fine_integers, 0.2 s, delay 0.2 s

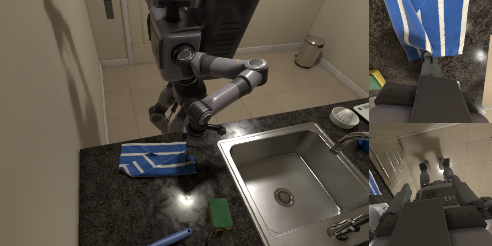R 341 23 1274, 0 0 -100, 0 -100 0, 94. L 124 594 971, 1 0 -100, -48 -88 0, 2. Camera 346 1049 1677, -24 -63 -74, -96 28 7
34062,2259,127436,31412,-1,4,9400,12447,59361,97091,-30434,7769,-198,244

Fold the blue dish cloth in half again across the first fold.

34063,2260,127442,31415,-2,8,9400,12370,58540,96761,-30360,8003,-183,268
